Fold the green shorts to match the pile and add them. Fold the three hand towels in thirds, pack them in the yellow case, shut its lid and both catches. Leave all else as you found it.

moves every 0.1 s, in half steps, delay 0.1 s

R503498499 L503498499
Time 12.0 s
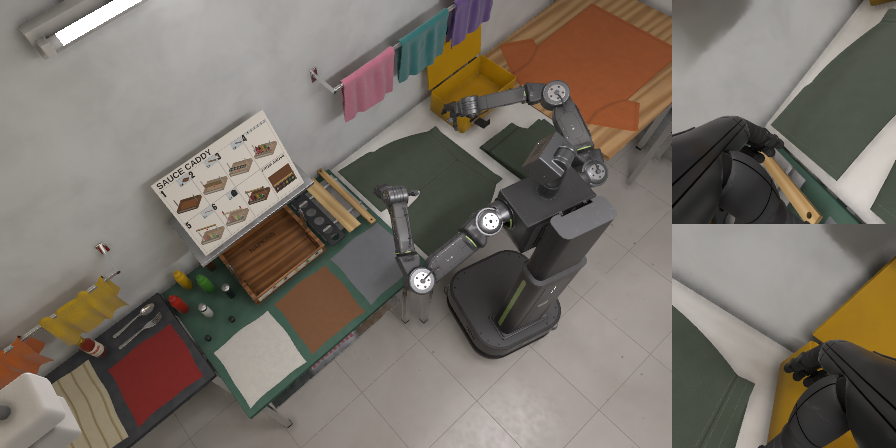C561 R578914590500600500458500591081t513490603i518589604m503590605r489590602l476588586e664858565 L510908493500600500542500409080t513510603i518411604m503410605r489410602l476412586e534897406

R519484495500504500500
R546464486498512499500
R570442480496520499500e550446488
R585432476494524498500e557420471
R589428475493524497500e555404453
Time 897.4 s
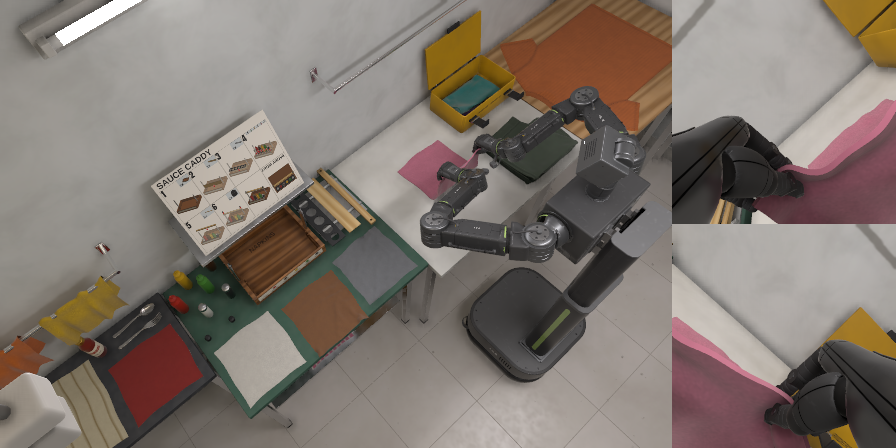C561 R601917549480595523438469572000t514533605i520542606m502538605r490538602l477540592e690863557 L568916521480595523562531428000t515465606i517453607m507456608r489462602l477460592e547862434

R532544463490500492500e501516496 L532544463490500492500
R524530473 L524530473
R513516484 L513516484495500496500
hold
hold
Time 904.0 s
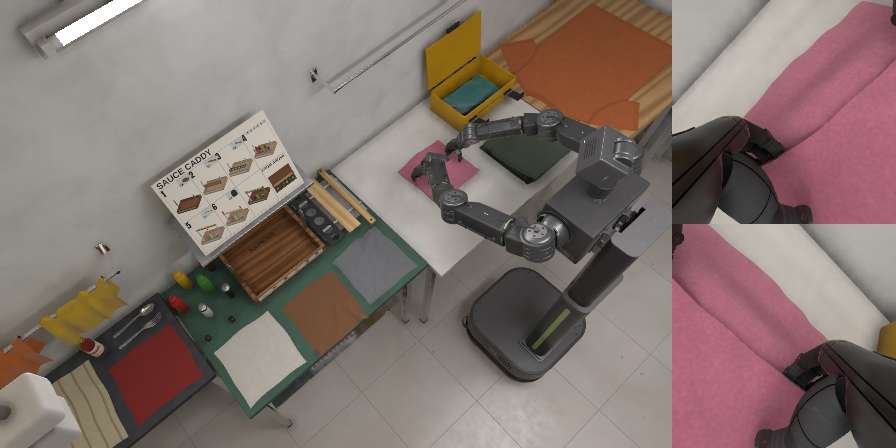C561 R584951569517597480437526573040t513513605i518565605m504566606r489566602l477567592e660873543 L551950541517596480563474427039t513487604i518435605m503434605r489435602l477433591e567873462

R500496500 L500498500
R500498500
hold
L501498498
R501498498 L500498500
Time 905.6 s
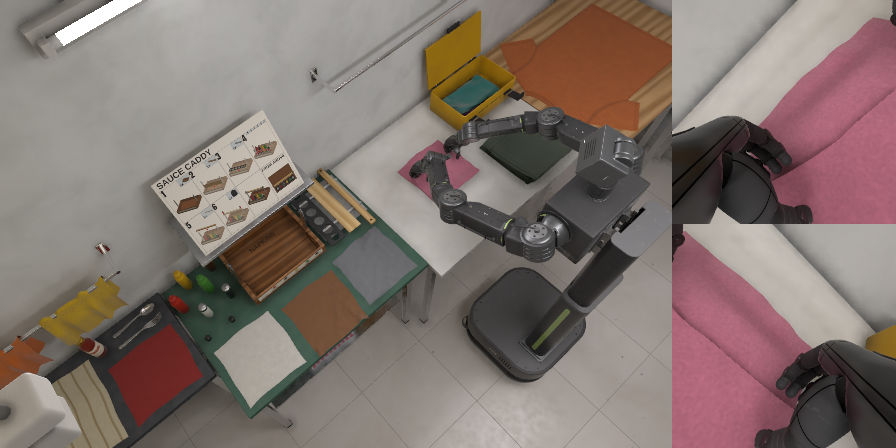C561 R582947572511599487436517575040t513513605i518565605m504566606r489566602l477567592e662871545 L548946544511599487564483425039t513487604i518435605m503434605r489435602l477433591e564871461

R508464490510500508500 L510466487508500507500
R516460483508500507500 L517460479508500507500
R517458479508500507500 L520458476508500507500
R519458480506500507500 L521458474509500506500
R519460480506500507500 L521460474507500505500
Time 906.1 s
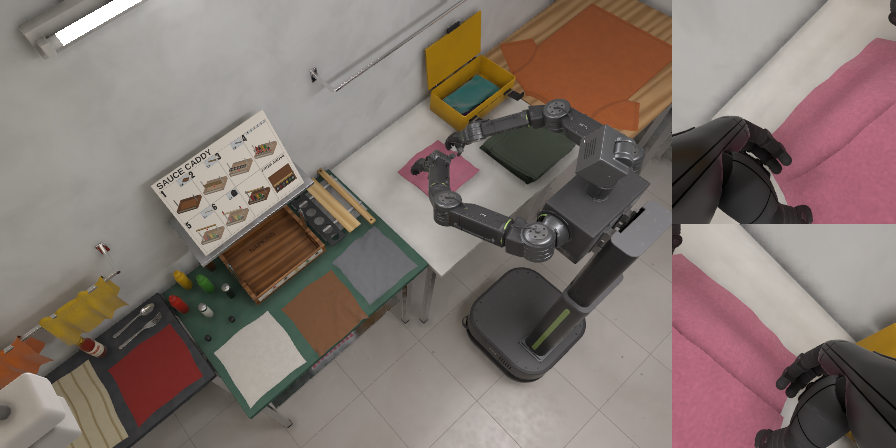C561 R583940570506600493435509576040t513513605i518565605m504566606r489566602l477567592e667866549 L550940542506600493565491424039t513487604i518435605m503434605r489435602l477433591e559867456

R525460469507500505500 L529462466507500505500
R534464458509500506500 L538462459506500507500
R542464448509500506500 L544464449508500507500e472480461
R544464444508500507500e545484518 L547466446509500506500
R544464444506500507500e539482515 L547466446509500506500
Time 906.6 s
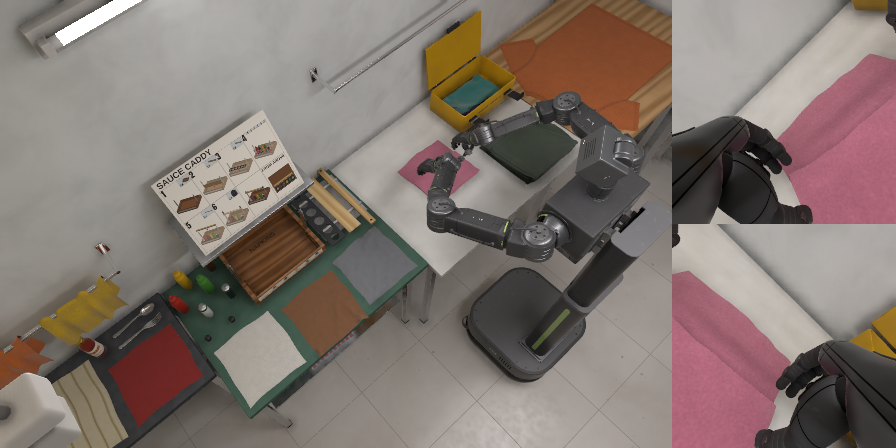C561 R589932563501600500435501576040t513513605i518565605m504566606r489566602l477567592e677862554 L557932535500600499565499424039t513487604i518435605m503434605r490435602l477433591e552862447

R544466444506500507500e538484513 L547466448507500505500
R544468444507500505500e530486510 L547466448506500507500
R542468448507500505500 L546468449506500507500
R531478461 L534478464
L519488480
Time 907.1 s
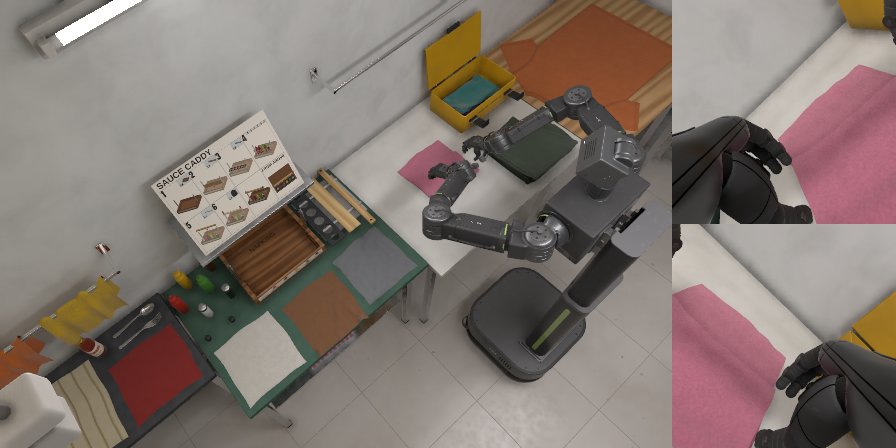C561 R598925552496600505435493576040t513513605i518565605m504566606r489566602l477567592e684859557 L566925524495600505565507424039t513487604i518435605m503434605r490435602l477433591e548859440

R507496492500500500500
hold
hold
hold
R501522496 L503522497
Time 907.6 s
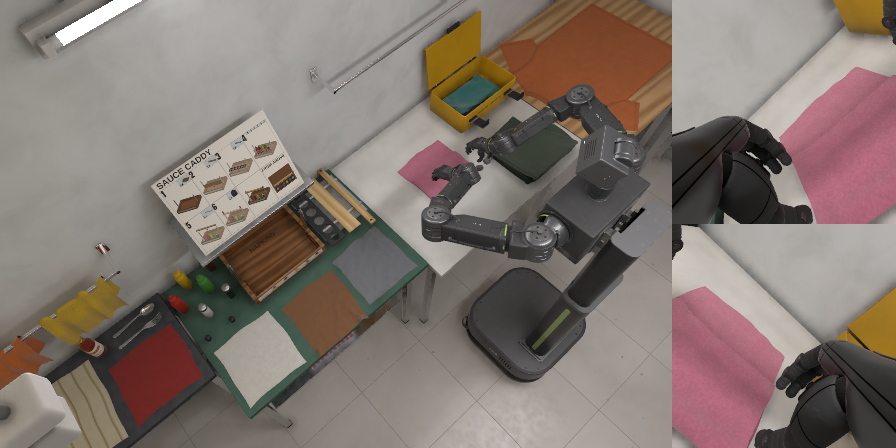C561 R599924551495600505435493576040t513513605i518565605m504566606r489566602l477567592e685859557 L567924523495600505565507424039t513487604i518435605m503434605r490435602l477433591e548859439

R502546494 L504544495
R504564495 L504564495
R504568495 L504570495
R506570496e489536489 L504570495e512536507
R505570493 L505570493e514538508
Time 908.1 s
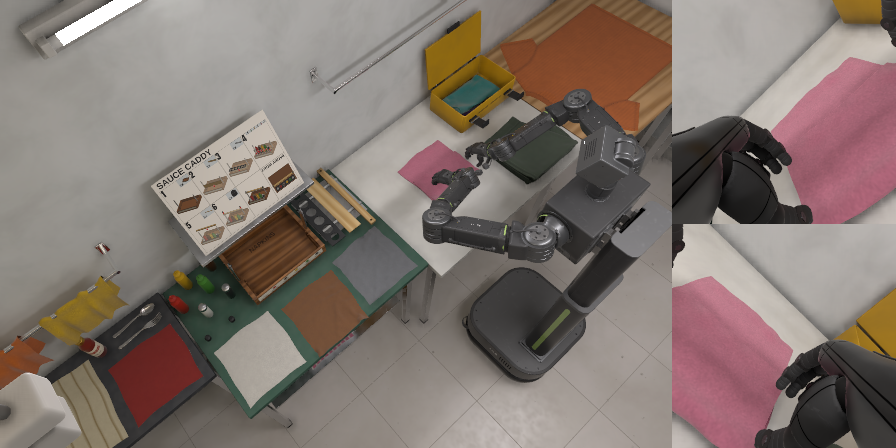C561 R599934550496600505435493576040t513513605i518565605m504566606r489566602l477567592e684866555 L568934523495600505565507424039t513487604i518435605m503434605r490435602l477433591e550866440

R507570494 L505570493e514536508
R505566493 L505566493e515536506
R504552495 L503552497
R501534498 L503534497
R501522498 L503522499
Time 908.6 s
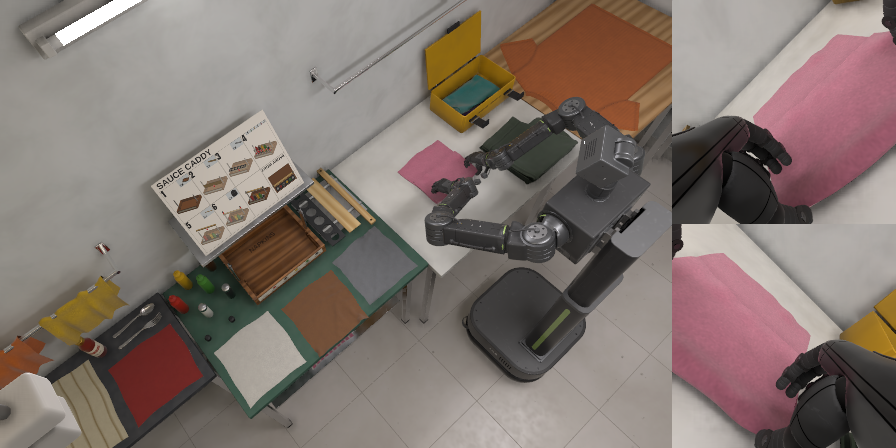C561 R600948549496600505435493576040t513513605i518565605m504566606r489566602l477567592e682872553 L568947522495600505565507424039t513487604i518435605m503434605r490435602l477433591e553873441

R503516499 L501516498
R503514499 L501514498
R503514499 L501514498
R501514498 L501514498
R501514498 L501514498
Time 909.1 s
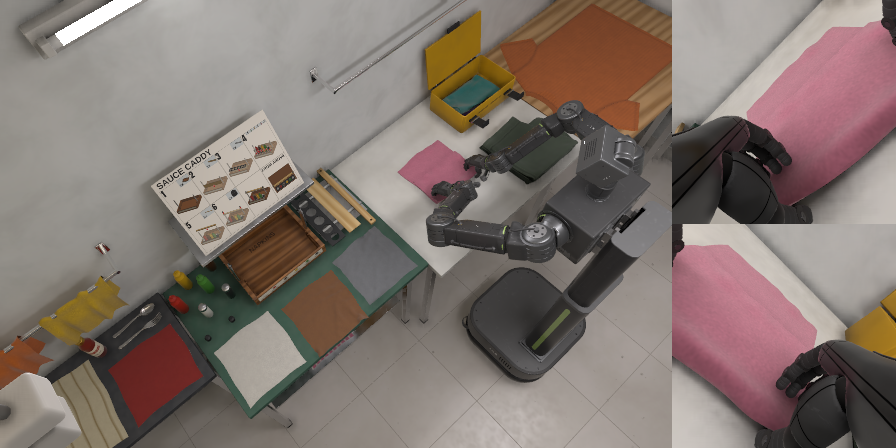C561 R600951549495600505435493576040t513513605i518565605m504566606r489566602l477567592e682874552 L568951522495600505565507424039t513487604i518435605m503434605r490435602l477433591e554874442

R501510498
L501504498
Rm499500500
hold
Rm500499500 Lm500501500
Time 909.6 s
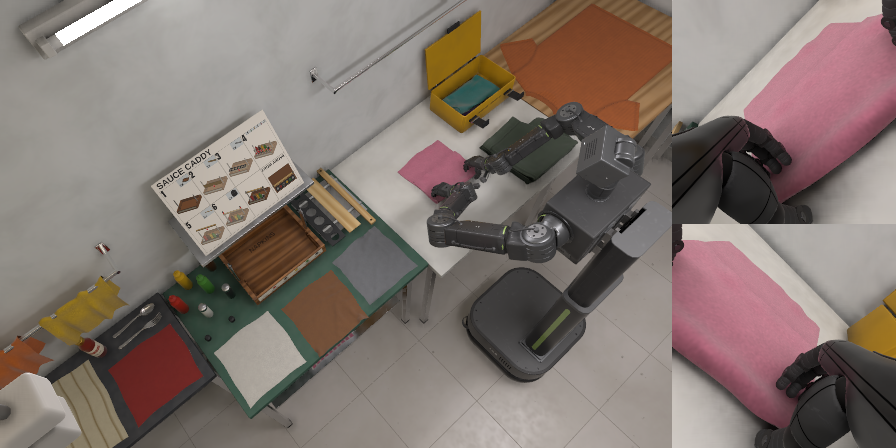C561 R600953549495600505435493576040t513513605i518565605m503566605r489566602l477567592e681875551 L568953522495600505565507424039t513487604i518435605m503434605r490434602l477433591e554876442

Li500500501
Rt500505500i500495500m500495500r500495500l500496500 Lt500495500i500504500m500505500r500505500l500506500
Li500505500
Rt500505500i500495500m500495500r500495500 Li500505500m500505500r500505500l500506500
Rt500505500i500495500m500495500r500495500l500497500 Lt500497500i500504500m500505500r500506500l500506500
Ri500495500m500495500r500495500l500496500 Lt500497500i500505500m500505500l500505500
Rt500504500i500495500m500495500r500495500 Lt500497500i500505500m500505500r500506500l500505500
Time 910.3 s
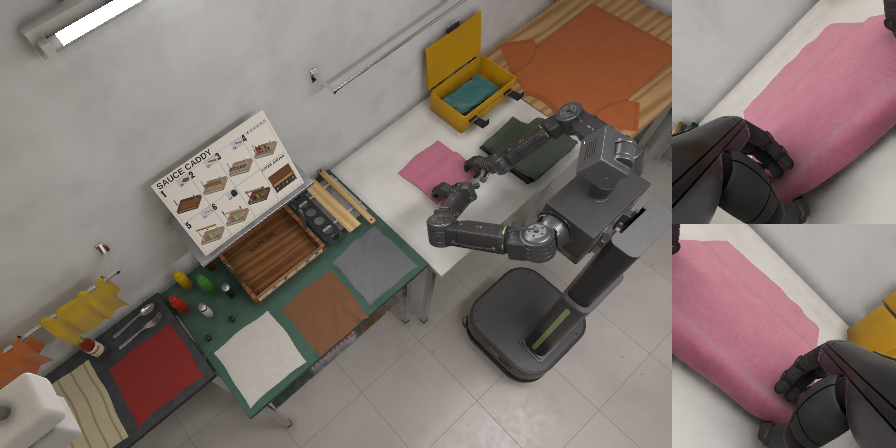C561 R600953549495600505435493576027t513520605i518559605m503559605r489558602l477562592e681875551 L568953522495600505565507424027t513481604i518441605m503441605r489442602l477442591e554876442

Rt500505500i500495500m500495500r500495500l500496500 Lt500497500i500505500m500505500r500506500l500505500
Rt500505500i500495500m500495500r500495500l500495500 Lt500497500i500505500m500505500r500506500l500505500
Rt500505500i500494500m500495500r500495500l500495500 Lt500496500i500505500m500505500r500506500l500505500
Rt500505500i500494500m500495500r500495500l500494500 Lt500496500i500505500m500505500r500506499l500505500
Rt500505500i500494500m500495500r500495500l500494500 Lt500496500i500506500m500505500r500506499l500505500
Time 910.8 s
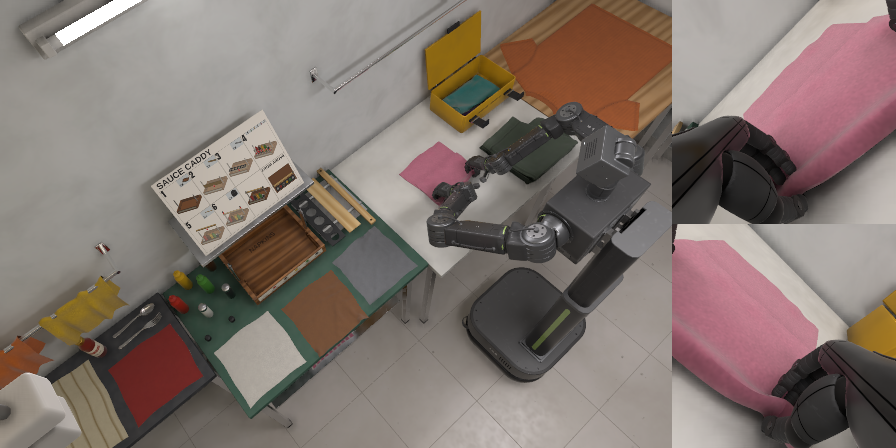C561 R600953549495600505435493576014t513526605i518552606m503553605r489550602l476554592e681875551 L568953522495600505565507424017t513477604i518447606m503448605r489451603l476450591e554876442

Rt500505500i500493500m500495500r500495500l500494500 Lt500495500i500506500m500505500r500506500l501505500
Rt500506500i500493500m500495500r500495500l501494500 Lt500494500i500507499m500505500r500505500l501505500
Rt500507500i500492499m500494500r500495500l501494500 Lt500498499i500509499m500506499r500506500l500505500
Rt499508499i500490497m500494499r500495500l500494499 Lt500498499i500504499m500507499r500507499l500505500
Rt499509498m500494499r500494500l500494499 Lm500507499l500504500
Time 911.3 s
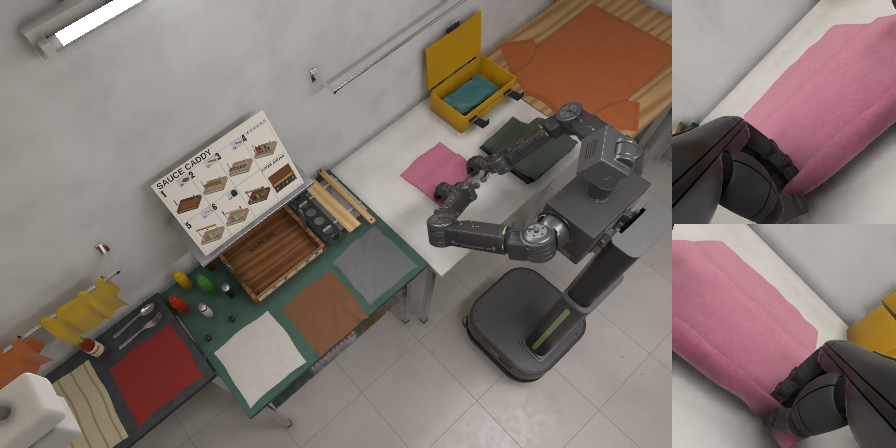C561 R600952549495600505435493576004t513530606i518546607m503547606r489543602l477545592e681875551 L568952522495600505565507424015t513480605i518452607m503453606r489458603l477458592e554875442

Rt499505498i500496499m500493499l500495500 Lm500507499
Rt500507498m500498499 Lt500491498i500506498m500502498r501501500
Rt500516495i499492497m500497498r501497499 Lt501483496i499510497m500504497
Rt501524492i499489496m501496497 Lt502476492i499513495m501506496
Rt502529488i498486494m501494497 Lt502475492i499513495
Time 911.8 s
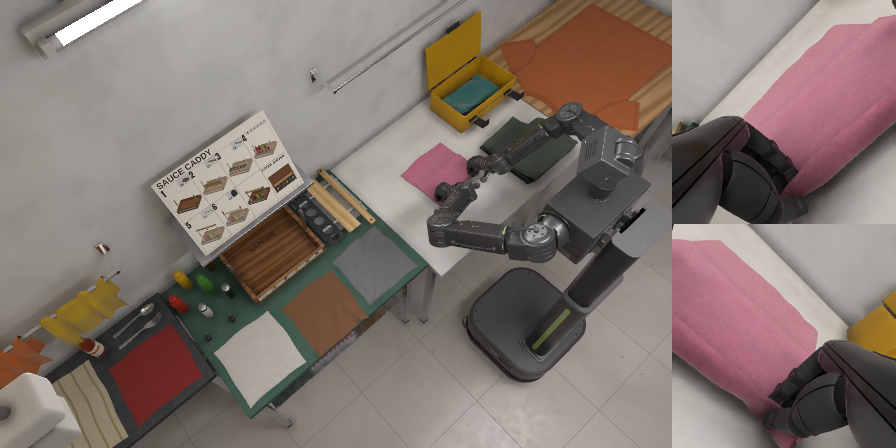C561 R600953549495600505435493576003t513530606i518545606m503545605r489540603l477540592e681875551 L568952522495600505565507424011t512478605i518454606m503454606r490461603l477460592e554875442

hold
hold
Lt503480493i498511496m500506498r500501500
Lm500507498
Lt502479492i498512495m500507497
Lt503478492i499512495m500507497
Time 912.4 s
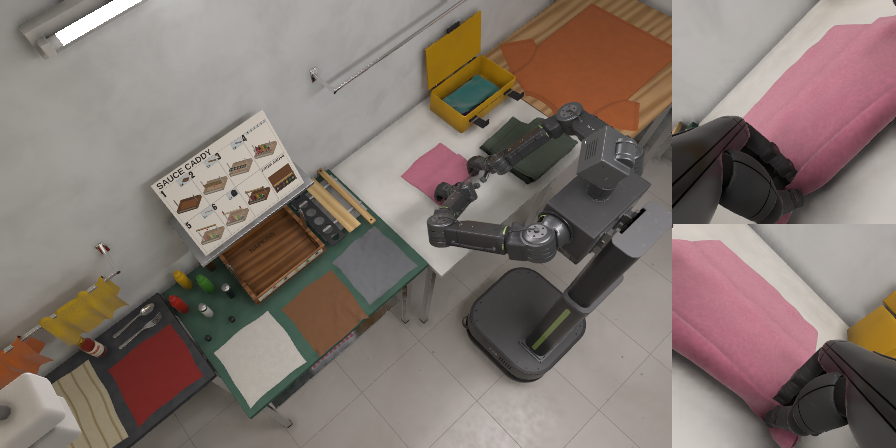C561 R600953549495600505435493576002t512531606i514545606m504545605r489540603l477540592e681875551 L569952522495600505565507424003t512473604i517458605m503457605r490462603l477460592e554875442

Lm501507497
Li499512495
Li497512495m501507497
R502502501
hold
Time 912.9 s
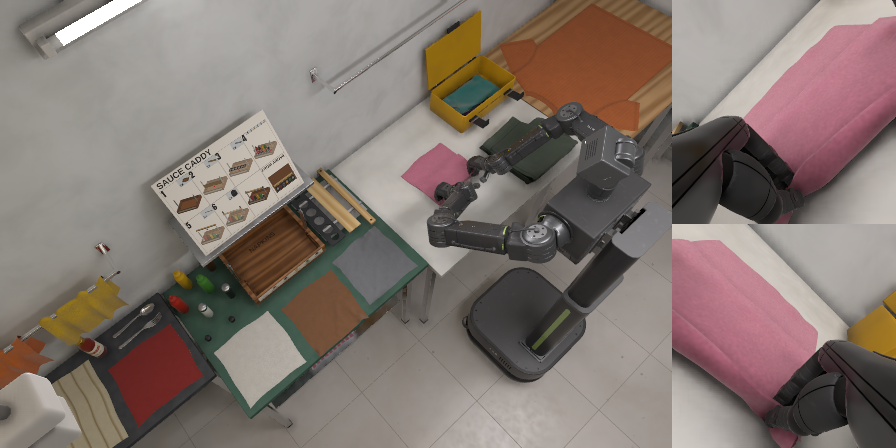C561 R600953549495600505435493576002t512531606i514545606m504545605r489540603l477540592e681875551 L569952522495600505565507424003t511473604i514458605m504458606r490462603l477460592e554875442

L501504498t504477492i502513495m500507497
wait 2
Lt503476491i500513494m500508496
hold
Li499514494
L501504498i498514494
hold
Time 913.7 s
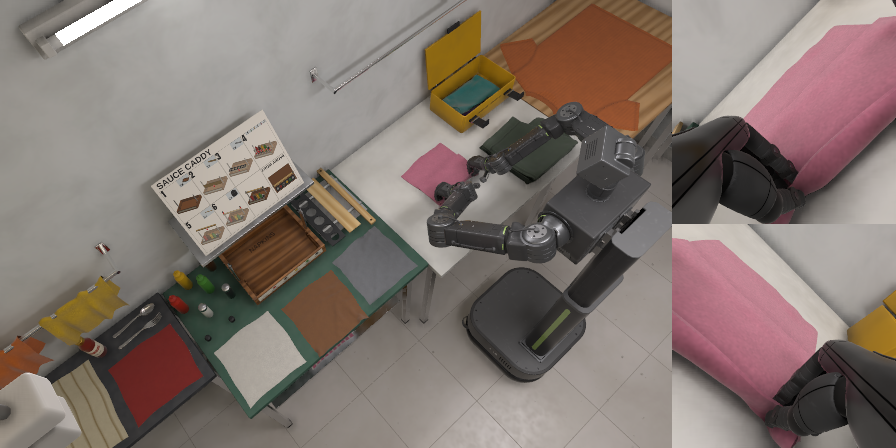C561 R600952549495600505435493576002t512531606i514545606m504545605r489540603l477540592e681875551 L569952522495600505565507424002t513473605i518458605m503459605r490462603l477460592e554875442

Lt502476491
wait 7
R499486504 L497488501
R497470507502500501500 L493472506502500501500
R494456510 L490458509
R494450510504500501500 L492450510504500501500t503475491i499514494m501507497e488470502
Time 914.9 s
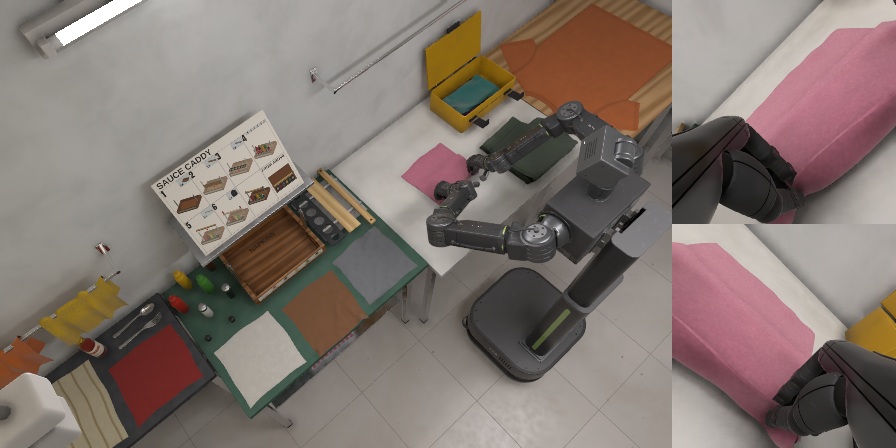C561 R599949550495600506435492576002t512531606i514545606m504545606r489540603l477540592e682873552 L568949523495600506565508424001t512473605i517458605m503460605r490462603l477460592e553874441

R492448510e498470510 L492448510
R492450510503500503500e498468510 L492448510503500503500
R491448512 L492450510t503475490i499515493
R491450512 L491448512
R492442514504500501500 L490442515504500501500
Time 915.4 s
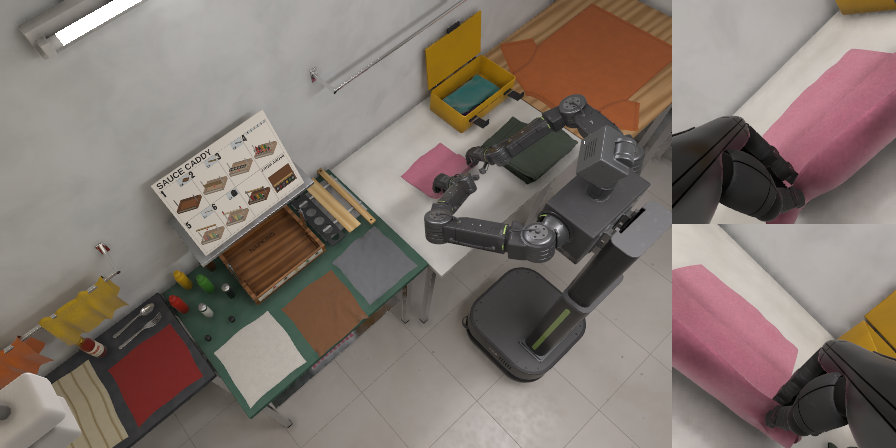C561 R597939553493600507435490576002t512531606i514545606m504545606r489540603l477540592e682867554 L566938525494600507565510424001t513472605i518457606m502461605r490462603l477460592e551868442

R490434520 L490434520503500503500
R489430522505500504500 L489430522505500504500
R489428523 L491428522e496460511
R491428522503500503500 L491426522503500503500
R490426524503500503500e503458508 L489426522503500503500
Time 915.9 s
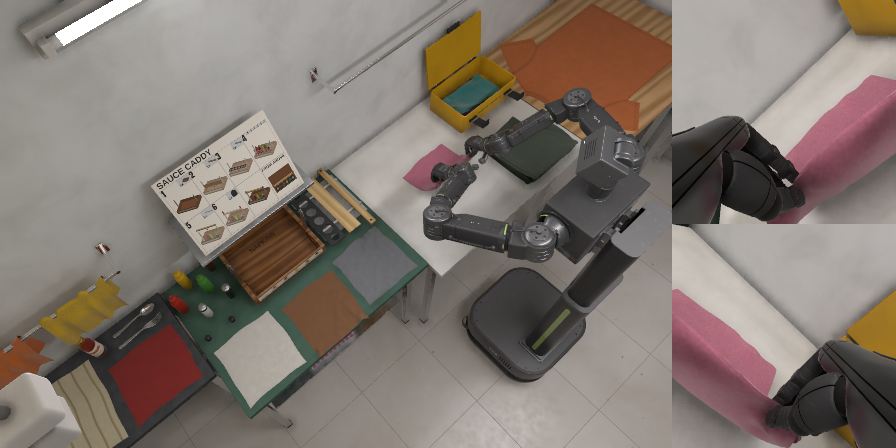C561 R595926557492599510435487575002t512531606i514545606m504545606r489540603l477540592e683862556 L563926529492599510564513425000t513472605i518457606m502461605r490462603l477460592e550862442

R490426524505500504500e500456506 L489426522505500504500
R489426522e502460505 L489428523
R489428522506500502500e503466503 L490426524505500504500
R491428522e501464503 L490426524
R496426522503500503500 L496428520503500503500
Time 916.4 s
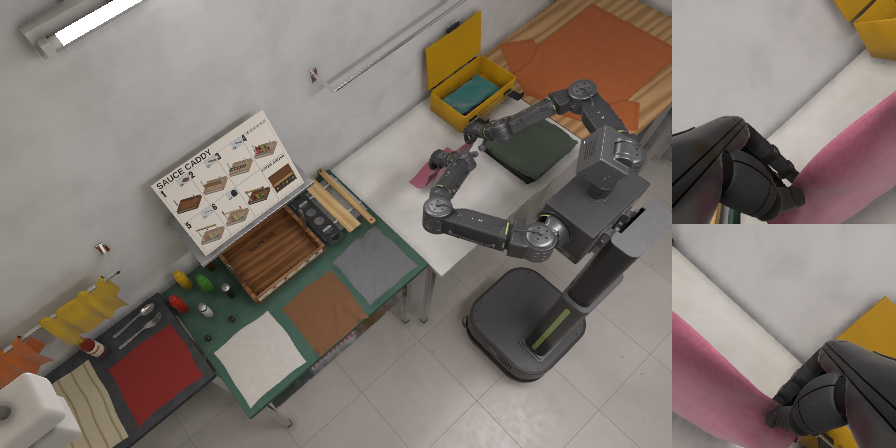C561 R592911562490599512436484575002t512531606i514545606m504546606r489540603l477540592e684854557 L561911535489599512564516425000t513472605i518457606m502461605r490462603l477460592e549854444

R503428519503500503500 L502428518
R507426516 L507426516503500503500
R509426514 L509426514
R509426514502500501500 L509426514
R509426516 L509428514502500501500e506462511
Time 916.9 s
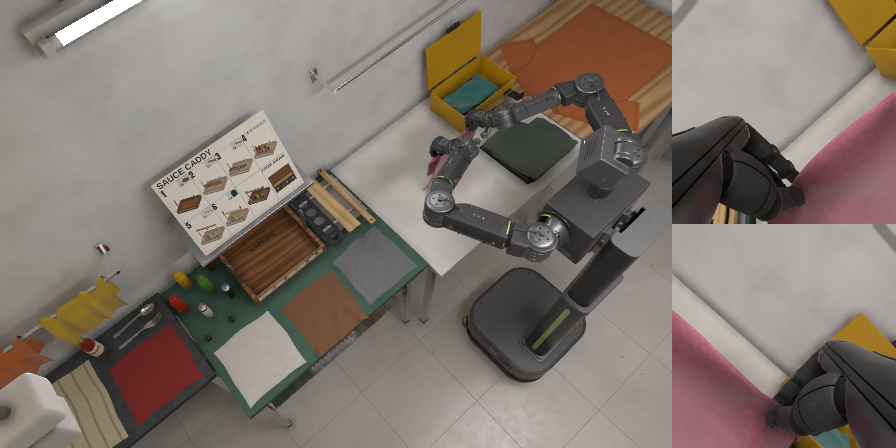C561 R593896566488598514436482574002t512531606i514545606m504546606r489540603l477540592e687846558 L561896539488598514564519425000t513472605i518457606m502461605r490462603l477460592e550847446

R509428516504500501500 L509426516502500501500e511448515
R509426516e512464498 L509428516e513440516
R509426514e512464498 L509426516503500503500e514446514
R509430514501502503500e510466497 L509430514e515446512
R507450509 L507450509e512462509
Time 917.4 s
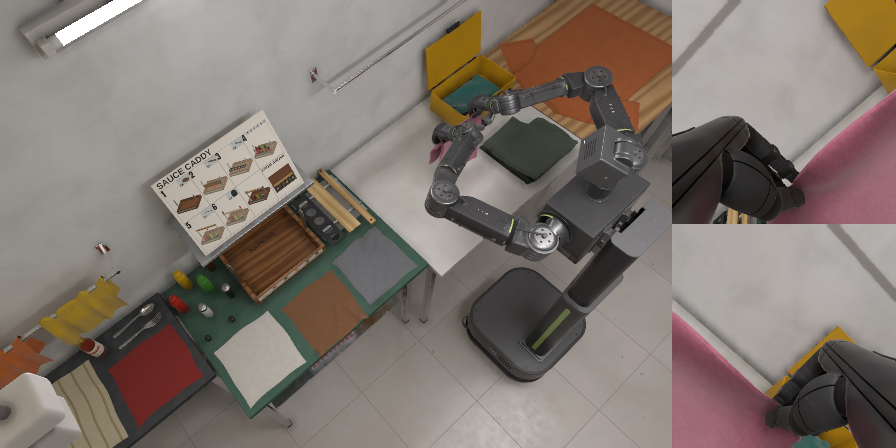C561 R594880570487598515436480574002t512531606i514545606m504546606r489540603l477540592e691838558 L563880543487598515564520426000t513472605i518457606m502461605r490462603l477460592e552835449

L503472503
hold
hold
hold
hold
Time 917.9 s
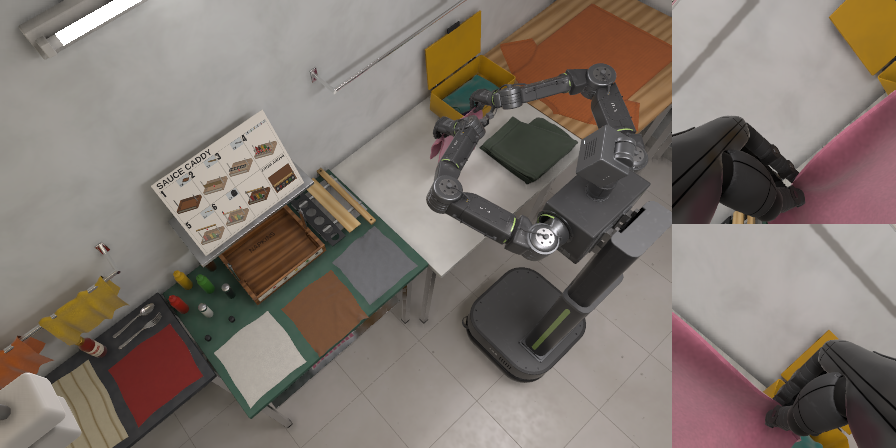C561 R595876571486598516437479575002t512531606i514545606m504546606r489540603l477540592e691836558 L563876544486598516564521426000t513472605i518457606m502461605r490462603l477460592e553832449

hold
hold
hold
hold
hold
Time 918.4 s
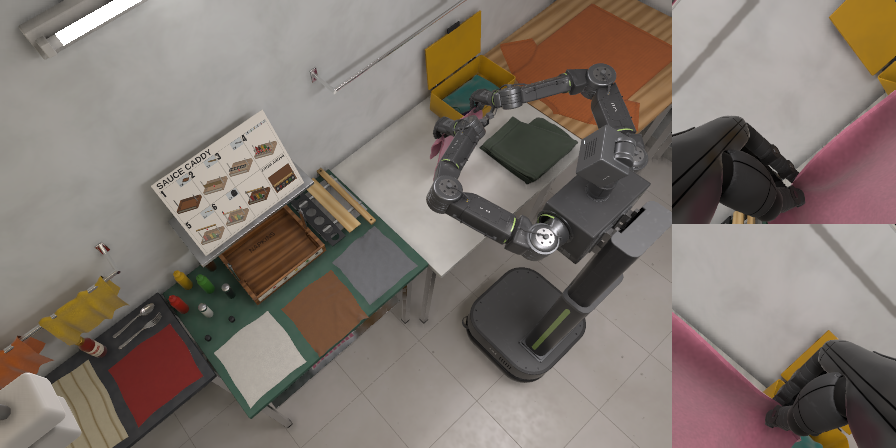C561 R595876571486598516437479575002t512531606i514545606m504546606r489540603l477540592e691836558 L563876544486598516564521426000t513472605i518457606m502461605r490462603l477460592e553832449

hold
hold
hold
hold
hold
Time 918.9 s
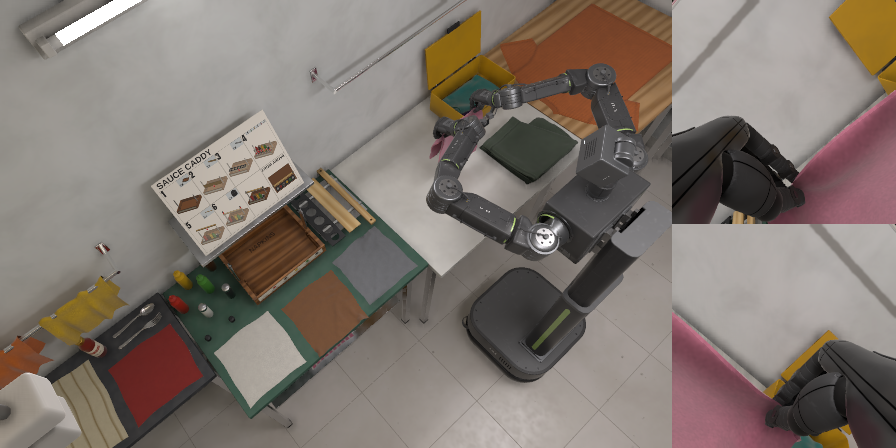C561 R595876571486598516437479575002t512531606i514545606m504546606r489540603l477540592e691836558 L563876544486598516564521426000t513472605i518457606m502461605r490462603l477460592e553832449

hold
hold
hold
hold
hold
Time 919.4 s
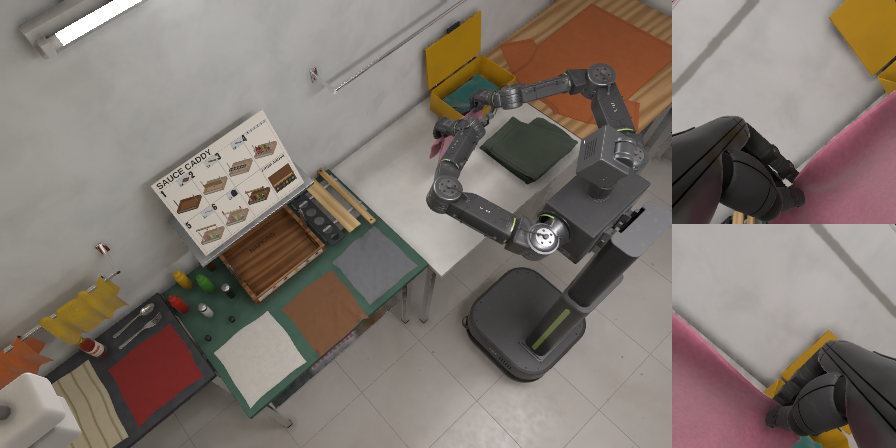C561 R595876571486598516437479575002t512531606i514545606m504546606r489540603l477540592e691836558 L563876544486598516564521426000t513472605i518457606m502461605r490462603l477460592e553832449

hold
hold
hold
hold
hold
R520482499507500505500 L520482497507500505500e507484505
